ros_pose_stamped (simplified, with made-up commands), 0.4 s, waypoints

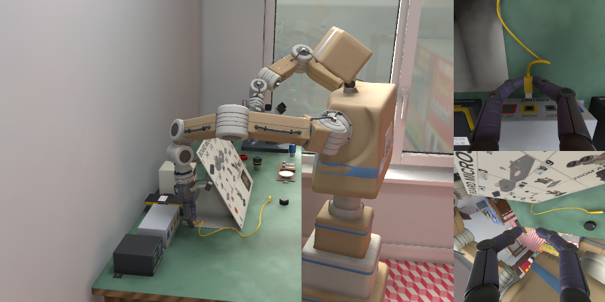R 350 93 238, -18 76 -62, -29 -64 -71, 24, tips 0 -21 146, 0 19 147. L 419 412 42, -14 -5 -99, -28 96 -1, 8, tips 0 11 145, 0 -14 146. Base. Camera -259 1685 785, 38 -87 -33, -91 -41 1
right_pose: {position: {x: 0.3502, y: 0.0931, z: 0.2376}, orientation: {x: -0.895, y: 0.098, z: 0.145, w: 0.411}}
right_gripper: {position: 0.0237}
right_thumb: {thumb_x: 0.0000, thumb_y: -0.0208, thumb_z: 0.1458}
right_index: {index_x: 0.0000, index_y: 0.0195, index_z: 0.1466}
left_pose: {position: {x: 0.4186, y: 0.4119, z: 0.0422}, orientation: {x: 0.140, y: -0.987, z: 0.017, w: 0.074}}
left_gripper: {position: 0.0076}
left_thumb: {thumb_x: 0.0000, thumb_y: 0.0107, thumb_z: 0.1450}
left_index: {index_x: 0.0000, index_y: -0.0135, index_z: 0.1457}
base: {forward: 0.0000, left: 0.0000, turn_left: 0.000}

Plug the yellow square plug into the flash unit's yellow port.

right_pose: {position: {x: 0.3501, y: 0.0930, z: 0.2377}, orientation: {x: -0.895, y: 0.098, z: 0.145, w: 0.411}}
right_gripper: {position: 0.0239}
right_index: {index_x: 0.0000, index_y: 0.0194, index_z: 0.1460}
left_pose: {position: {x: 0.4241, y: 0.4139, z: 0.0416}, orientation: {x: 0.136, y: -0.988, z: 0.013, w: 0.070}}
left_gripper: {position: 0.0000}
left_thumb: {thumb_x: 0.0000, thumb_y: -0.0214, thumb_z: 0.1240}
left_index: {index_x: 0.0000, index_y: 0.0344, index_z: 0.1078}
base: {forward: 0.0000, left: 0.0001, turn_left: 0.000}
